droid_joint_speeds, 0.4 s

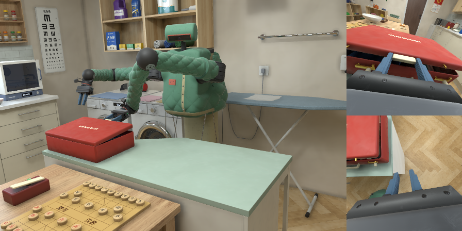R joints 111 103 -106 133 78 -68 22, 545 -544 998, 49 9 -86, 18 -98 0, 27. L joints 106 -10 -125 119 28 -109 140, 603 -215 928, 98 0 -18, 0 -100 0, 60. Torso joints 620. Base. Camera 1809 1148 1375, -78 -57 -24, -58 81 -5

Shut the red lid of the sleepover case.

[0.00, 0.00, 0.00, 0.00, 0.00, 0.00, 0.00, 0.75, -0.01, -0.02, 0.00, -0.02, 0.00, -0.03, 0.00, 0.50, 0.000, 0.000, 0.000, 0.000]
